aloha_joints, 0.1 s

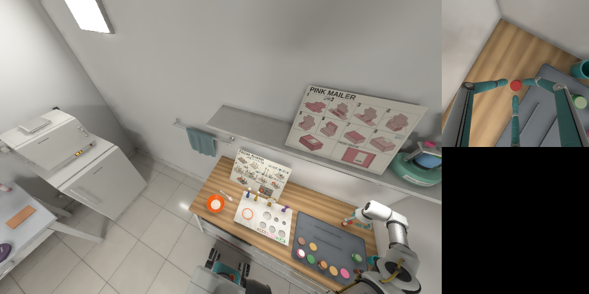R joints 86 57 -114 36 -77 57 -15, 639 -684 107, 19 -22 -96, -98 7 -21, 41, tips 0 -27 200, 23 14 199, -23 14 199. Torso joints 439. Base. Camera 55 16 1162, 62 25 -74, 36 -93 -1
[1.502, 0.992, -1.987, 0.623, -1.349, 0.993, -0.263, 0.23, 0.000, -0.027, 0.200, 0.023, 0.014, 0.199, -0.023, 0.014, 0.199, 0.439, 0.000, 0.000, 0.000]

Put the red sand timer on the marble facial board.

[1.477, 0.976, -1.983, 0.597, -1.339, 0.981, -0.271, 0.23, 0.000, -0.027, 0.199, 0.023, 0.014, 0.199, -0.023, 0.013, 0.199, 0.439, 0.000, 0.000, 0.000]
